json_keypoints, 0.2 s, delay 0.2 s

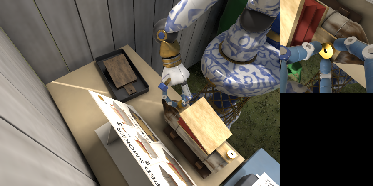R 436 73 161, 0 53 -85, 0 -85 -53, 26, tips 0 -17 144, 20 10 146, -22 11 146. Base. Camera 731 279 719, -29 -47 -83, -85 53 -1
{"arm": {"points": [435.1, 10.0, 262.4, 435.5, 92.9, 172.6, 435.7, 54.0, 148.5], "thumb": [0.0, -16.5, 143.6], "index": [19.6, 10.0, 145.6], "middle": [-21.5, 10.8, 145.9]}, "base": [0.0, 0.0, 0.000]}

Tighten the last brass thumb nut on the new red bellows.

{"arm": {"points": [473.6, 36.7, 266.0, 420.3, 90.8, 170.1, 450.9, 60.9, 148.2], "thumb": [0.0, -21.1, 146.3], "index": [18.2, 10.6, 146.3], "middle": [-18.7, 11.4, 146.4]}, "base": [-0.1, -0.1, 0.000]}
